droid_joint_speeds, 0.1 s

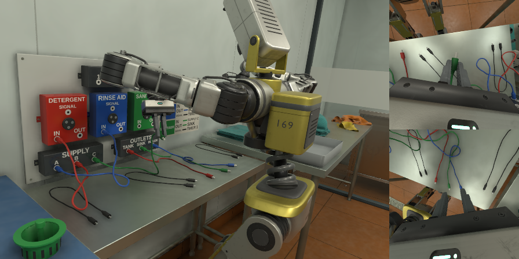R joints 57 99 -37 129 119 -85 12, 298 -307 278, 13 34 -93, 41 -87 -26, 30. L joints 103 29 -101 101 -62 101 44, 349 124 209, -39 19 -90, 45 89 0, 14. Torso joints 378. Base. Camera -264 831 460, 54 -81 -24, -82 -57 8

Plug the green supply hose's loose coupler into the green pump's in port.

[0.02, -0.03, 0.04, -0.03, 0.02, -0.06, 0.02, 0.73, 0.06, -0.19, 0.23, 0.16, -0.65, -0.28, -1.29, 1.00, -0.015, 0.000, 0.000, 0.00]
